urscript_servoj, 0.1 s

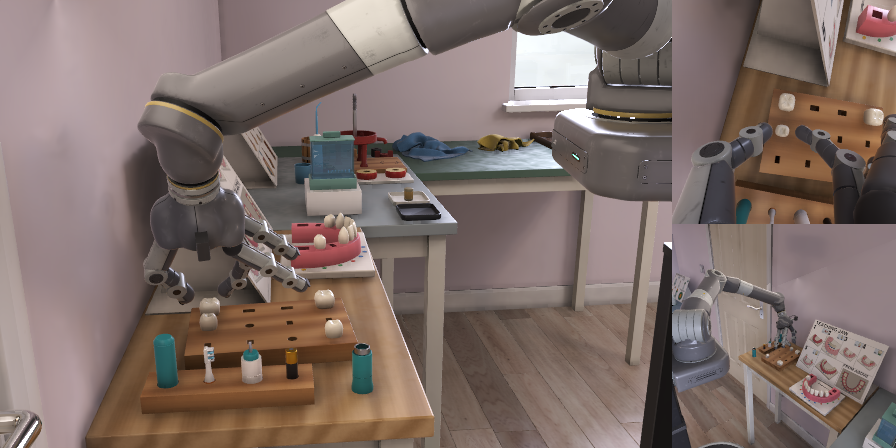R joints -63 76 -64 82 22 68 144, 660 159 90, 11 -46 -88, -95 -32 5, 30, tips 0 -28 176, 30 124 157, 0 26 178, -30 125 157. Torso joints 863. Base. Camera 410 1018 435, 8 -96 -28, -100 -8 -2
servoj([-1.1031, 1.3250, -1.1125, 1.4325, 0.3887, 1.1883, 2.5216])
rq_move(204)
set_thumb([0.000, -0.028, 0.176])
set_index([0.030, 0.124, 0.157])
set_middle([0.000, 0.026, 0.178])
set_ring([-0.030, 0.125, 0.157])
set_torso([0.863])
set_base([0.000, 0.000, 0.0000])

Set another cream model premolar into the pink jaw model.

servoj([-1.1006, 1.3328, -1.1063, 1.4309, 0.3988, 1.1775, 2.5243])
set_base([0.000, 0.000, -0.0003])
